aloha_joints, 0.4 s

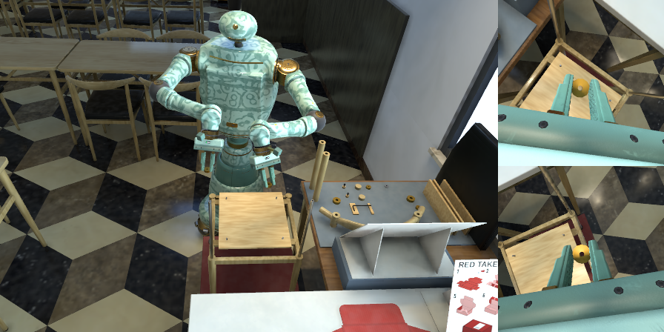R joints 92 10 -90 81 86 -93 -83, 590 4 1054, 50 5 -86, 9 -100 0, 23. L joints 75 36 -68 92 85 -122 -53, 592 260 1034, 39 32 -86, 62 -78 0, 23. Torso joints 377. Base. Camera 1610 347 1976, -75 -13 -65, -21 98 5
[1.305, 0.621, -1.186, 1.597, 1.483, -2.131, -0.925, 0.21, 1.605, 0.175, -1.565, 1.422, 1.505, -1.619, -1.441, 0.21, 0.377, 0.000, 0.000, 0.000]

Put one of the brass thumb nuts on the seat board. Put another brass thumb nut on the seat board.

[1.304, 0.626, -1.184, 1.601, 1.482, -2.127, -0.928, 0.00, 1.606, 0.170, -1.566, 1.420, 1.506, -1.622, -1.437, 0.00, 0.377, 0.014, -0.057, -0.045]
